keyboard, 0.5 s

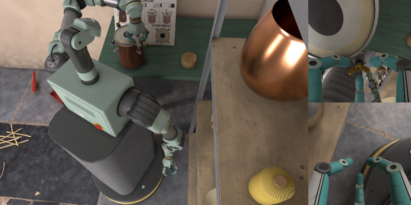R 41 1506 372, 3 91 -42, -95 15 27, 36, tips 0 -26 146, 22 13 147, -22 13 147. L -127 850 934, -1 100 0, 81 1 58, 44, tips 0 30 133, 25 -15 133, -26 -15 133. Base. Camera 1839, -4 85 53, 100 4 0

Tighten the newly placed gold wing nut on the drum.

L> a2 w1 q1 x17 thumb 0 -12 0 index -8 5 1 middle 8 4 0
